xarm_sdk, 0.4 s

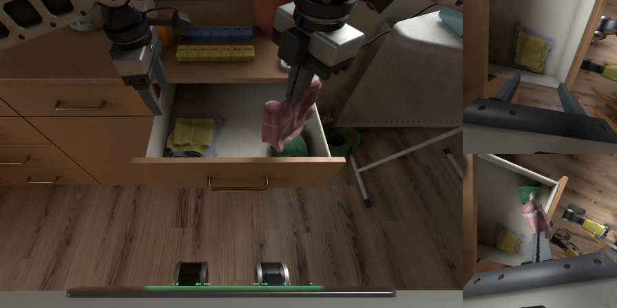R 399 -109 936, 0 0 -100, -84 -54 0, 3. L 469 152 871, 1 -9 -100, -100 -1 -1, 76. Base. Head 0 57. Camera 110 0 1197, 54 0 -84, 0 -100 0
right.set_servo_cartesian([399.5, -109.2, 936.3, 179.8, -0.1, -57.3])
right.set_gripper_position(21)
left.set_servo_cartesian([468.8, 151.8, 870.6, -179.6, -4.9, -89.4])
left.set_gripper_position(585)
base.move(0.0, 0.0, 0.0)
head.move(0.0, 57.3)

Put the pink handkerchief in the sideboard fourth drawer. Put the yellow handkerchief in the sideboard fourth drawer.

right.set_servo_cartesian([418.4, -76.5, 933.1, 179.9, 0.2, -69.4])
right.set_gripper_position(31)
left.set_servo_cartesian([468.9, 151.8, 870.6, -179.6, -4.9, -89.4])
head.move(0.0, 57.2)
